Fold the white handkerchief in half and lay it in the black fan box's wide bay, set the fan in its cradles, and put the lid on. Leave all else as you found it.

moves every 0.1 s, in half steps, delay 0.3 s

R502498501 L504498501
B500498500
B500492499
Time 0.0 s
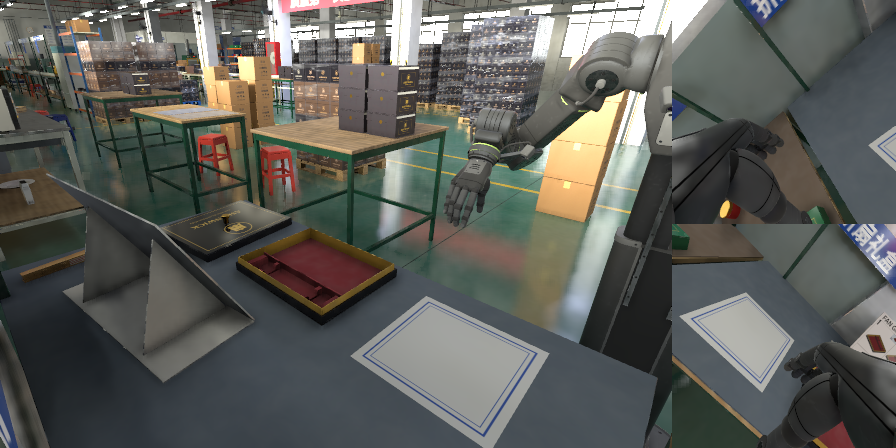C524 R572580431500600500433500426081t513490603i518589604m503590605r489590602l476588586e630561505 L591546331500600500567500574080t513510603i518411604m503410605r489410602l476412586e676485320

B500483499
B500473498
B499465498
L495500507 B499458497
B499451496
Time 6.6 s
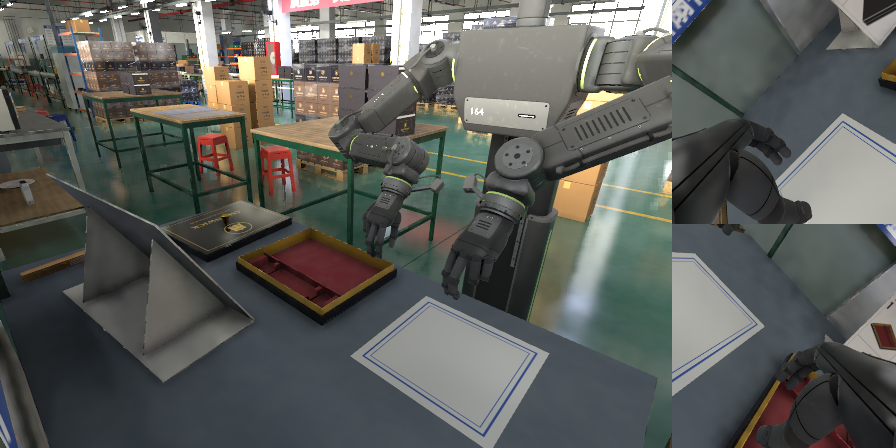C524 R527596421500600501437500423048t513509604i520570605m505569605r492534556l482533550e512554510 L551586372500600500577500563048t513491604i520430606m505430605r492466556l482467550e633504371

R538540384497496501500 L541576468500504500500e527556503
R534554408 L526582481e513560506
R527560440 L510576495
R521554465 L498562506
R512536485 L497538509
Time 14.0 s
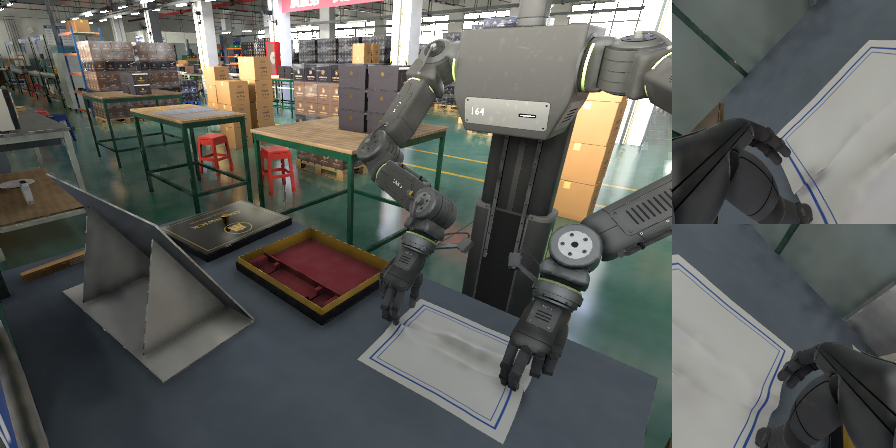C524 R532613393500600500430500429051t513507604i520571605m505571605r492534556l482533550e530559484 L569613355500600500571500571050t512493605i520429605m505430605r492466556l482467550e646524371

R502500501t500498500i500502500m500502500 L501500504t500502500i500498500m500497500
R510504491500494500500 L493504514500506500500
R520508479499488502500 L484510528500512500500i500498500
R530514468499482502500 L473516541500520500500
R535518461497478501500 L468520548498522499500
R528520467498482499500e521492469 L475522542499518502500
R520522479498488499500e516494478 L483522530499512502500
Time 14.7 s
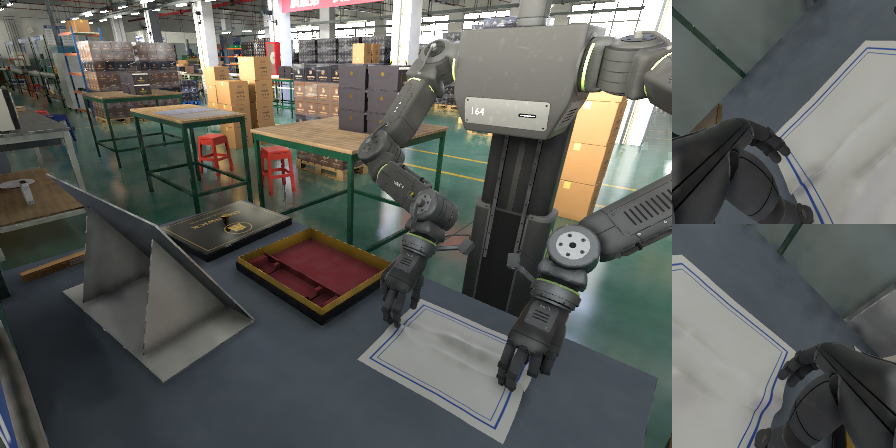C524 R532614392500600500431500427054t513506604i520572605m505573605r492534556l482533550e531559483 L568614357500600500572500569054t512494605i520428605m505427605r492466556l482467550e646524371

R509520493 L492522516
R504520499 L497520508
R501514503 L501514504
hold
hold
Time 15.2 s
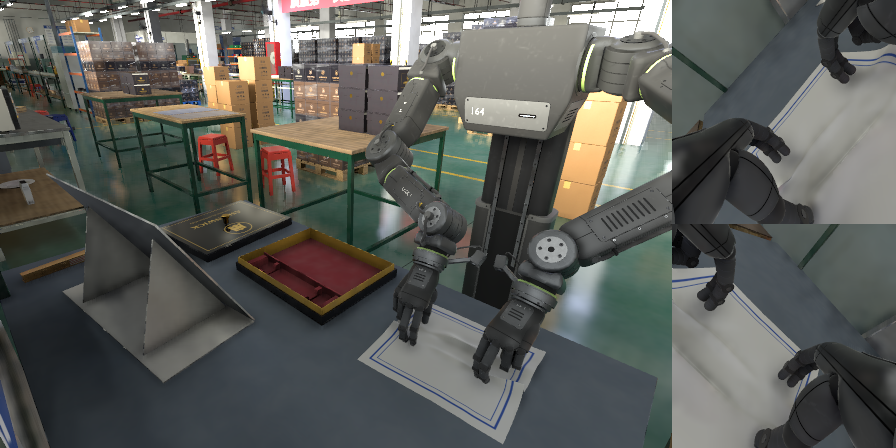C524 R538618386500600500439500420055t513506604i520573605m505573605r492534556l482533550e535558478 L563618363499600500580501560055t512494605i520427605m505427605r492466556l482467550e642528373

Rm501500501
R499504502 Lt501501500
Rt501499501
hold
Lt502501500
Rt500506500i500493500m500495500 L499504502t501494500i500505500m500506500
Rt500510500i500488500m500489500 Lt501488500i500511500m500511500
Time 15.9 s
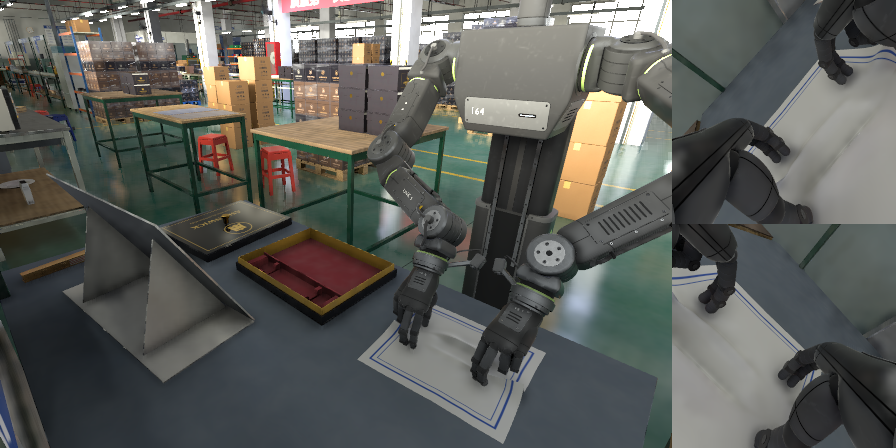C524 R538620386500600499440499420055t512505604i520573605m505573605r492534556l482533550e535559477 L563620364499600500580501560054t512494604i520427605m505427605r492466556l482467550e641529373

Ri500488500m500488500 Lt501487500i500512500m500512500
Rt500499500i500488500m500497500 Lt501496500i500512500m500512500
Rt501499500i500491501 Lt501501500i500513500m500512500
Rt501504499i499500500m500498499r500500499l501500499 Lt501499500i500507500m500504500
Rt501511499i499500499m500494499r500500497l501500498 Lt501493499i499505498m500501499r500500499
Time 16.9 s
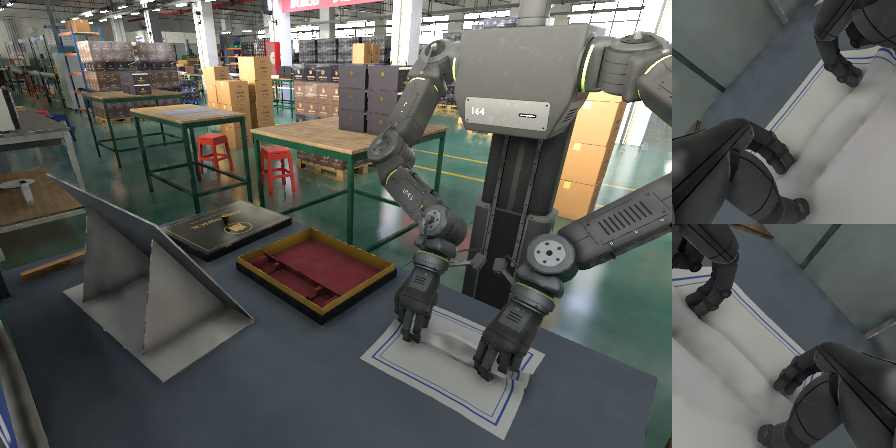C524 R538620386500600499440500420034t512512604i519556604m505560604r492534553l483533549e535559477 L564620364499600500580501560031t512487604i520443605m505444604r492466554l482467549e641529373

Rt501511499m500497500r500500498l500500498 Lt501489498m500503500r500500498l500500498
Rt501512498i500497500m500497500r500500498 Li500503500r500500498l500500498
Rt501512498i500497500m500497500r500500498l500501498 Lt501492499m500503500r500500498
R497504501499500502500t501512498i500497500m500497500r500501498 Lt501494499i500503500r500500498l500500498
Rt501510498i500497499m500497499l500501498 Lt500495500i500503500m500503500r500499498
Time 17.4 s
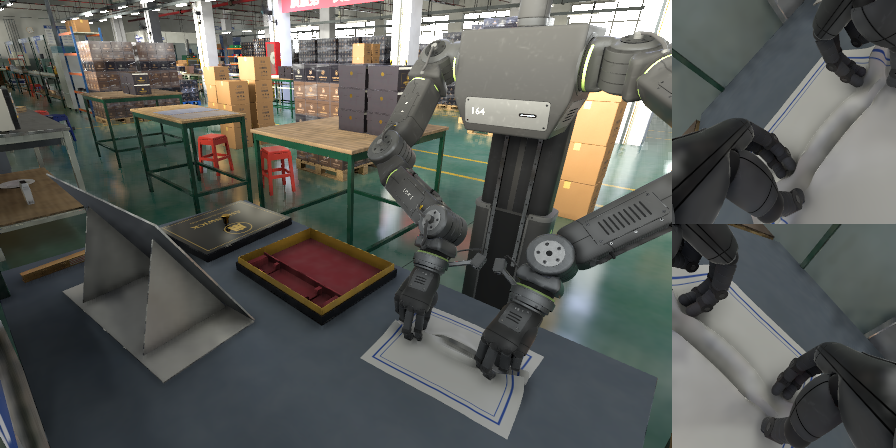C524 R538620386500600500440500420023t512517604i519550604m505555604r492534550l482533546e536559477 L564620364500600500580500560015t513477603i519449603m505449603r492466551l482466546e641529373

Ri500497499m500497499 Lt500494499i500503500m500503500l500499498
Rt501509499i500497500m500497500r500501499l500501499 Li499504500m500503500
Rt501507499i500498500 Lt500496499m500503499r499499499
Rt501507499i500498500m500498500 Li499504499m500503499
Rt501508498i499497499m500497499r499501499 Lt499505503i501495501m500494502r500501508l501502507
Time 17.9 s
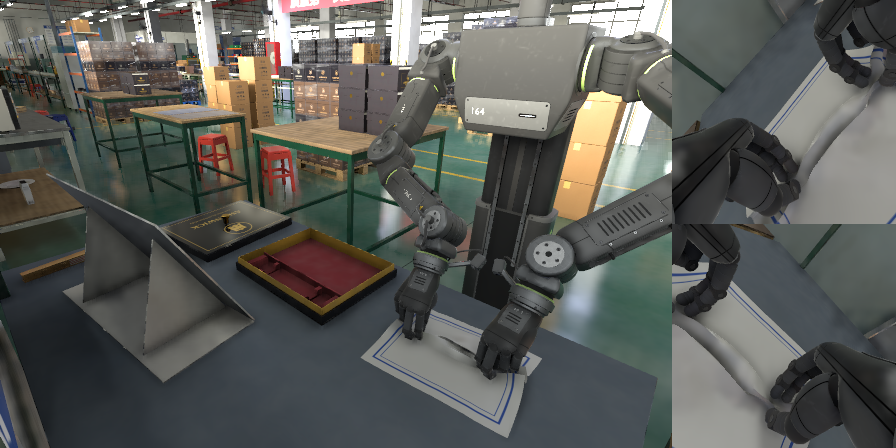C524 R538620386500600500440500420010t513526603i519546603m505551603r492535548l482534543e535559477 L563620364499600499580501560004t513469602i520452604m505453603r492465548l482466543e641529373

Rm500497500 Li501494501
Ri500498500 Li501493501
Lr500500502
Rt500501500 Lt500506502i501494502l500500501
R499500502 L499500502
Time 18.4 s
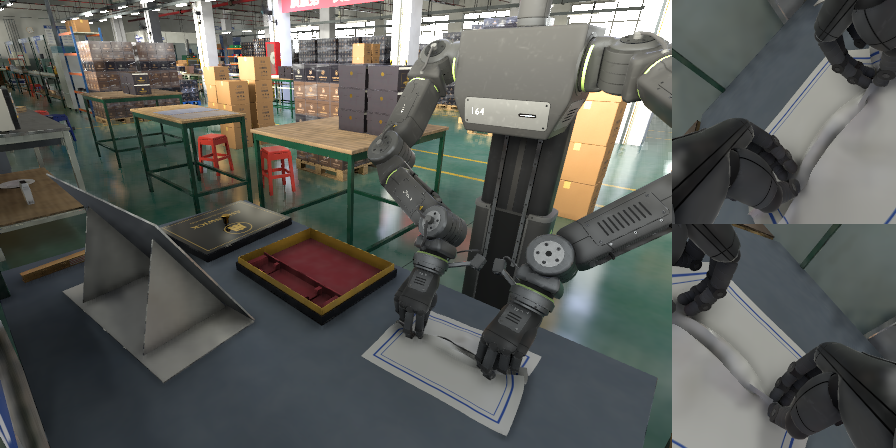C524 R538620386500600500440499420001t513531602i519543603m505547603r491536547l482535543e535559477 L563620364499600499580501560006t513469603i519451604m505450604r492466555l483467549e641529373

Rt500502500 Lt499507502m500498501
R501500503 Lt499508501m500499500
Li501496501
Ri500498500m500499500 Lt499507501
Rt500500501i500499501m500500501r500500501
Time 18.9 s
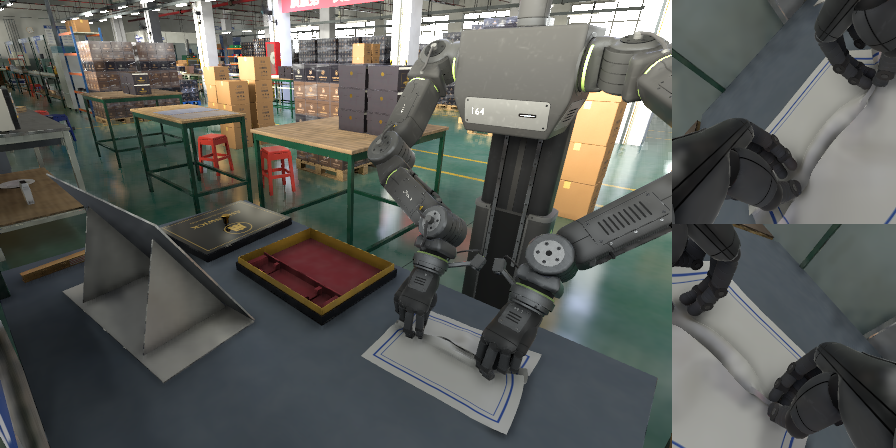C524 R538620386499600499440499420000t513531603i519542604m505546603r491536547l482535543e535559477 L563620364499600500580501560010t513471604i520448606m505448605r492466556l483467550e641529373

Rt500499501i500500501r500499502l501499501
Rt500499501l501499502
Ri500500501r500499503l501499503 Lt500504501
hold
R499496502t499497501i501501501m500501501 L501496503t500510500i500492500m500496500
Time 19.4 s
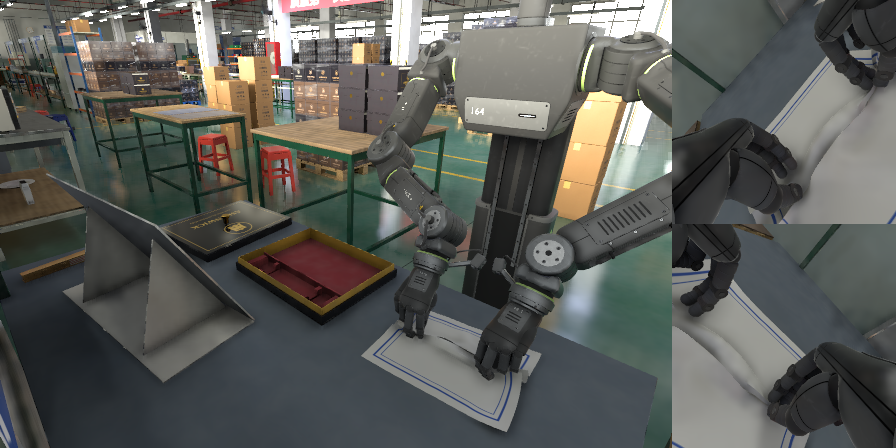C524 R538620386499600499440499420000t513531603i519541605m505546604r491535548l482534544e535559477 L563620364499600500580501560013t512474604i520448606m505448605r492466556l483467550e641529373

R499484502t499491501i502512502m501509502r500500502l500500501 L501484503t500517500i500485499m500490500
R499472504t499482501i501521502m501519501l500500502 L503472499t500524498i500478498m500485500
R495462509500502500500t500480500i502526500m500521500l500500503 L506462496500496500500t500516499i500485499m500485500
R490464516500506500500t500485500i500519499m500516500r500500502l500500502 L510464489500494500500t500505499i500494500
R484474522500510500500i499513498m500508500 L514474484500490500500t500498501i500501501
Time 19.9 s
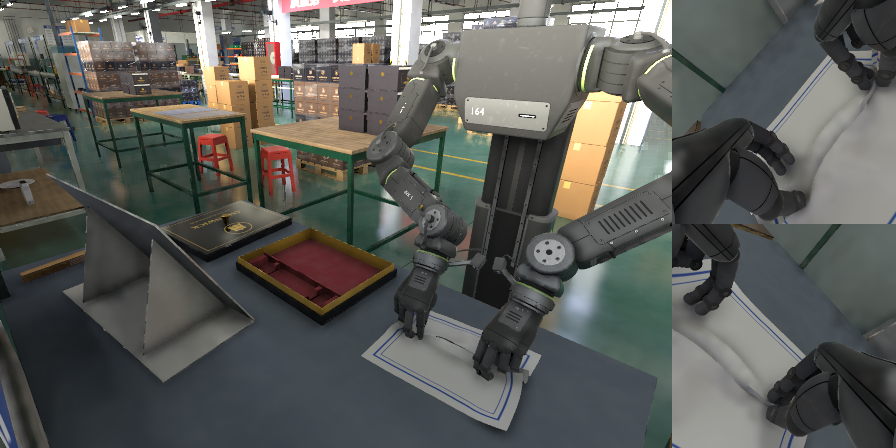C524 R538619386499600500440499420010t512526605i520546607m505551606r491535552l482534546e535559477 L563619364499600500580501560032t512484605i520438605m505442605r492466556l483467550e641529373

R481486525501512498500r500500502l500500501 L517486476500488500500i500503501
R478494528501514498500 L520494473501486498500
R476498528501514498500 L521498471501486498500t500499500
R478498528500514500500r500499501l500499501 L520498473501486498500
R479498524500512500500 L516498478500488500500
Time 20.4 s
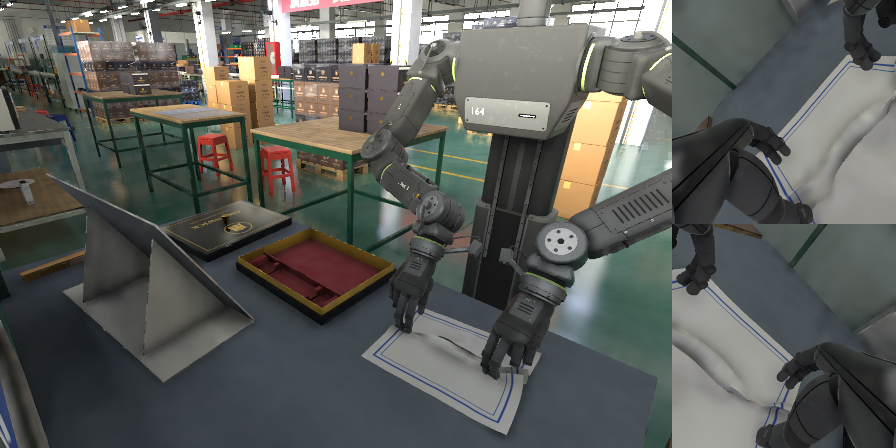C524 R535613389500600500436500424050t512508605i520570606m506570606r491535554l482534549e532558480 L566613360499600500576501565051t512493605i520429605m505429605r492466556l483467550e644525372

R488498517l501499500 L511498487
hold
hold
hold
hold
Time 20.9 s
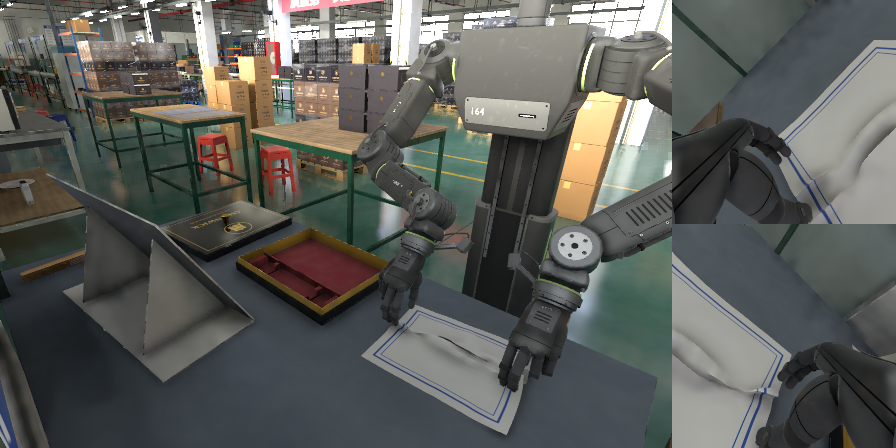C524 R531613393500600500430500429050t512508605i520571606m506570606r491534555l482533550e530559484 L569613355500600500571500571050t512492605i520429606m505429605r492466556l483467550e647524371

hold
R499502496500490500500 L504500508500496500500t500504500i500496500m500496500
R498506489500480500500 L508504513498494499500
R495508484499470502500 L512508519498492499500
R496512482497466501500 L514514520498492499500
R496516486497474501500 L513518517
R498522493498484499500e499494491 L509524511
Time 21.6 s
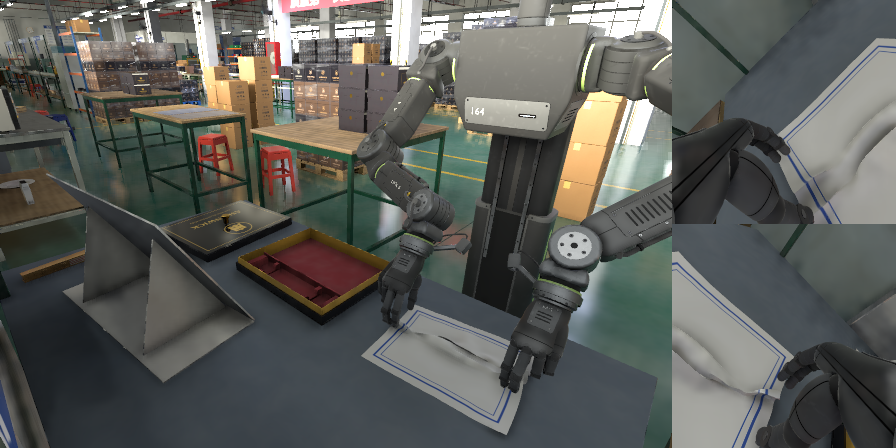C524 R531614392500600500434500425050t512508605i520571606m506570606r491534555l482532550e529559483 L570614356500600500569500572056t512495605i520426606m505426605r492466556l483467550e647525372

R500524500 L504526508500498500500
R499524502 L501526504
R499518504
R501510503500500500500 L501508503
hold
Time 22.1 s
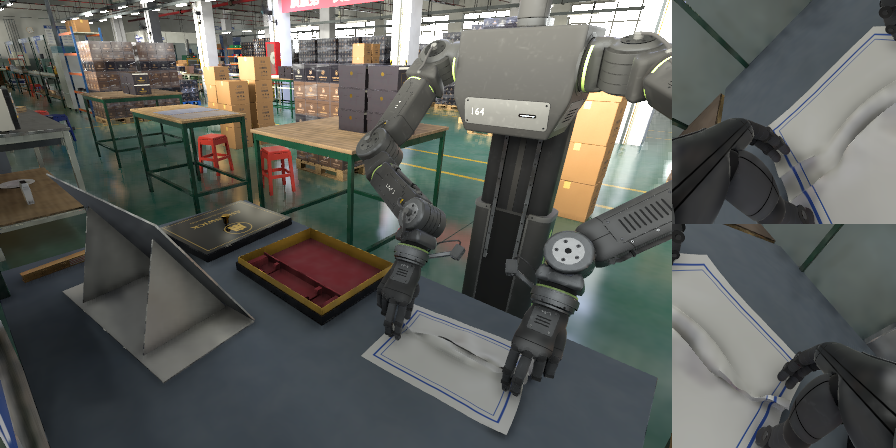C524 R530618389500600500445499416050t512508605i520571606m506570606r491534555l482532550e529558482 L571618358500600500567500574058t512496605i520426606m505425605r492466556l483467550e648528372

Rm500501500
hold
Li499500500m500500501
Rt501505500i500495500m500494500 Lt500494500i500505500m500506501
Rt501510500i500490500m500489500 Lt500489500i500510500m500511500
Rt501503500i500495500m500495500 Lt500488500i500511500m500512500
Rt501506499r500500499 Lt500489500i500511500m500500499
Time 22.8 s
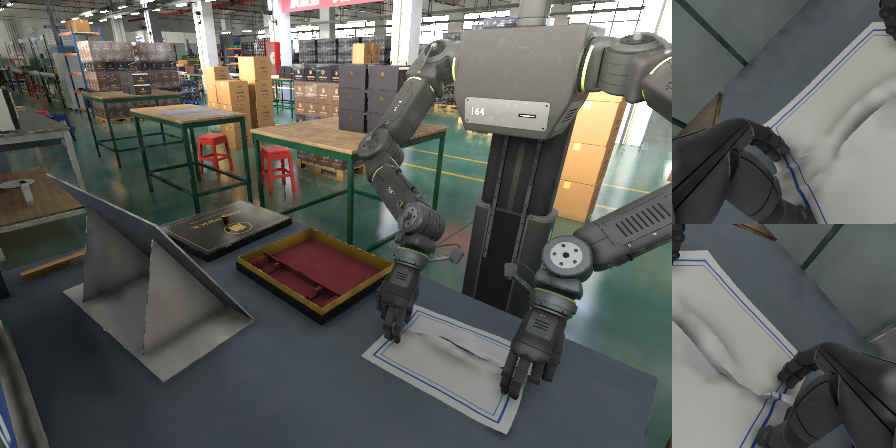C524 R530619389500600499445499416050t512508605i520571606m506571605r491534555l482532550e530558482 L572620358500600500567500575058t512496605i520425606m505425605r492466556l483467550e647529373

Rt500508499i500499499m500496499r500500497l500500498 Lt501495500i500501500m500502500r500500499l500500499
Lt501493499i500501499m500502499r500500497l500500498
Lt501493499i499501499m500505500
R499500502t500505500i500498500m500497500r500500498l501500498 Ll500500498
Ri500498500m500498500r500500498 L498500499i500502500m500502500r500500498l500500498
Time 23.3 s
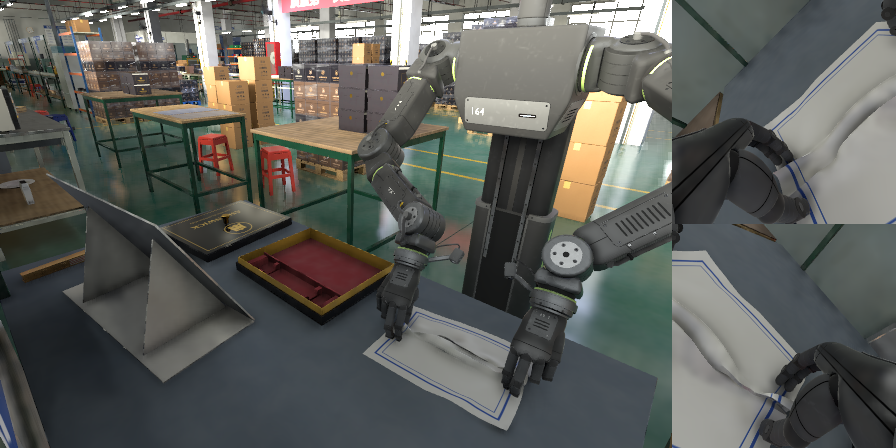C524 R530620389500600499446499416036t513516604i520564605m506565605r491534554l482532549e530558482 L572620359500600500567500575041t512487605i520436606m505431605r492466555l483467550e647529373

Rt501505499i500498500m500498500 Lt501493499i500502500m500502500r500500498
Rt500504500i500497500m500496500r500500504l500500503 Li500502500m500502500l500500498
Rt500505500i500497500m500496500 Lt500494499i500502500m500502500r500499498l500499498
Rt500499500i500497500m500496500 Lt500496500i500502500m500502500
Rt500499500i500497501m500496501 Lt500497500i500502500m500503500
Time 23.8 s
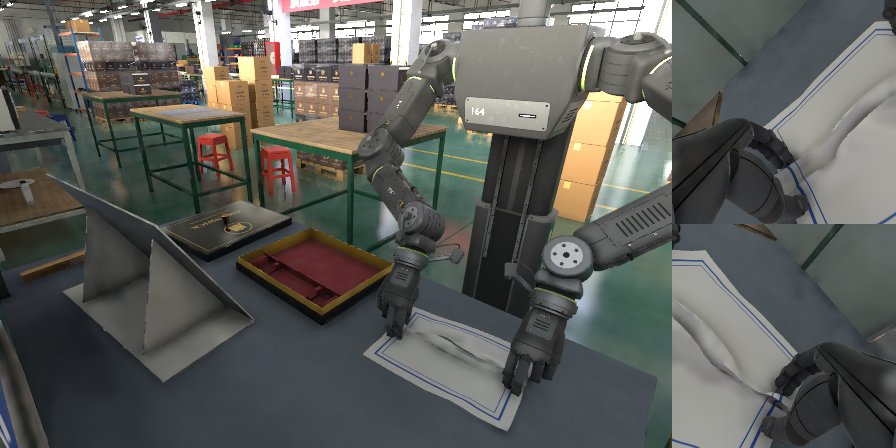C524 R530620389500600500446500416030t513519604i520561605m506560605r492533551l483532546e530558482 L572620358500600500567500575034t513484604i520438605m505436605r492466551l482467547e647529373

Ri500497501m500496501 Lt500497500r499499499
Ri500496500m500495500 Li500503500m500503500
Ri500494500m500494500 Lt500497500
Ri500494500m500494500 Lt500497500i500504500m500502500
R501498503i500495500m500499500 L501498503t500497500
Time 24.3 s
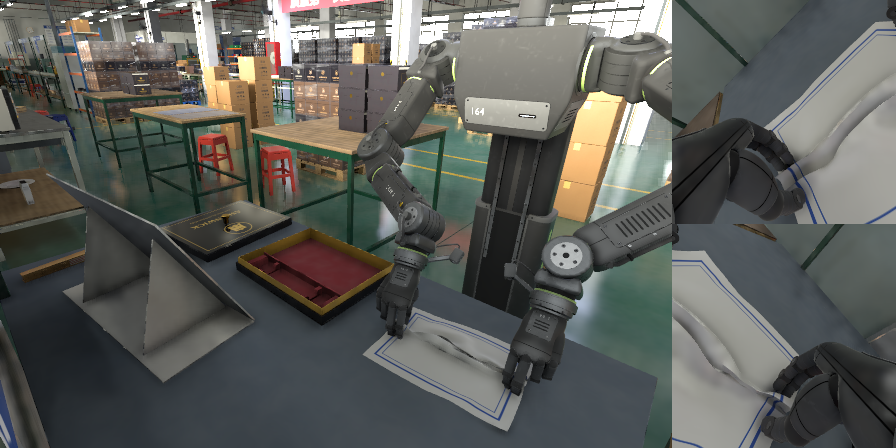C524 R530619389500600500445499416026t513518604i520557606m506555606r492534555l482532550e529558482 L571620358500600500567500575027t513478604i520439605m505439605r492465550l482466545e647529373

Ri500494500 Li500505499m500502499
Ri500494500 Lt500498499m500502499
Ri500494500 Lt500498500m500502500
Ri500493499 Li500502500
Ri500493498 Lt500499500
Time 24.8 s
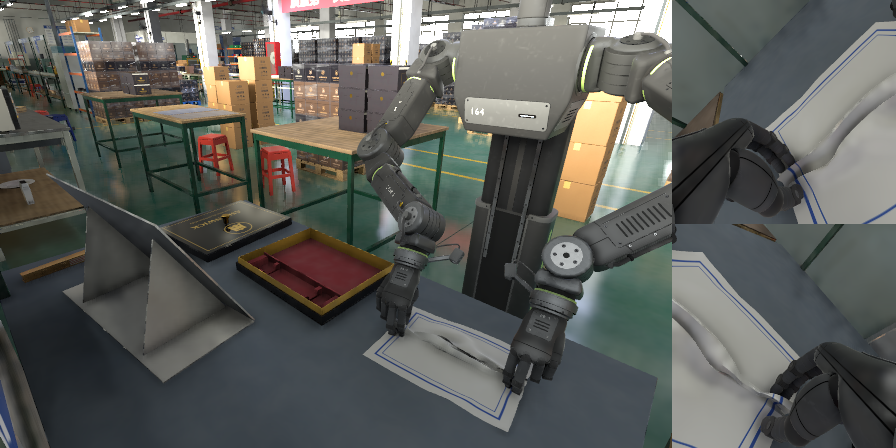C524 R530619389500600500445499416021t513518605i520548606m506553606r492534555l482532550e529558482 L572620358500600500567500575020t513475604i520443605m505442604r491465549l482466545e647529373

Ri500494498 Lt500498500i500502500m500502500
R501500504t500507499i499499499m499496498r500500499 L499498504i500502500
R500500506t500509499i499500500r500500498l500500498 L499496504m500502500
Rt500506500i500499500m500494500r500500501l500501500 Lt500498500i500502500m500502500
Rt500505500m500497501r500500501l500500501
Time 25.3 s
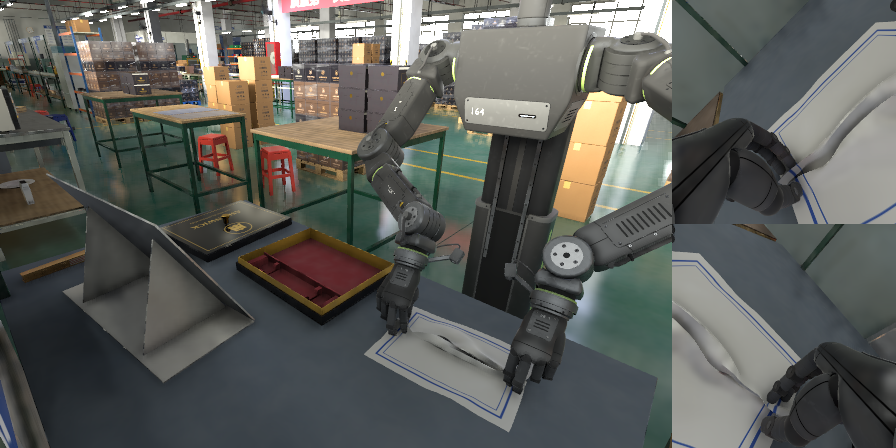C524 R530619389500600500445500416016t513518605i520539604m506553606r492534555l482532550e530558482 L572620358500600500567500575015t513472604i520446605m505444605r491465549l482466545e647529373

Rt500504501m500497501 Li500502500m500502500
Rt500505500m500495500 Lt500498499
Rt500505500m500495500 Li500502500m500502500
Rt500506500m500494500
Rt500506500m500494500
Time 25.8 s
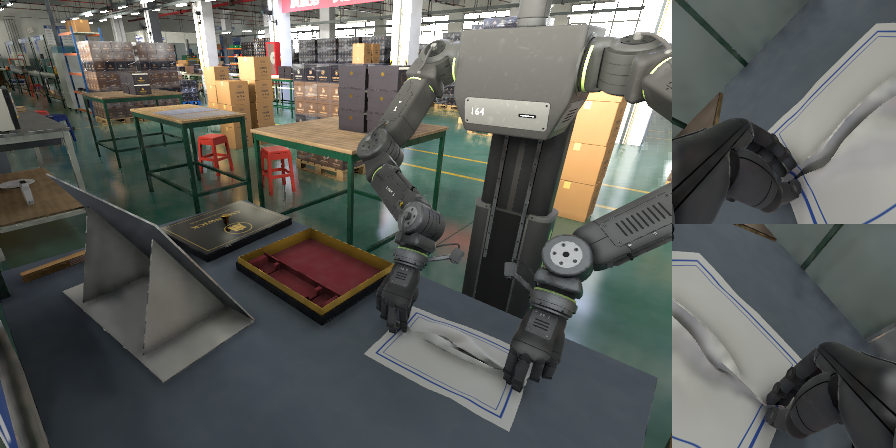C524 R530619389500600500445500416004t513526604i520539604m505547605r492534556l482533550e529558482 L571619358500600500567500575010t514470604i520449605m505446605r491465549l482466545e647529373

Rt500507499m500494499 Lt499499500
Rt500508499m500499498
Ri499499500m500498498
Rt501509497i499498499m499495497r500500499l500500499 Lt500499500i500501500m500501500
Rt501510497i498497499m499493498r500500497l501500498
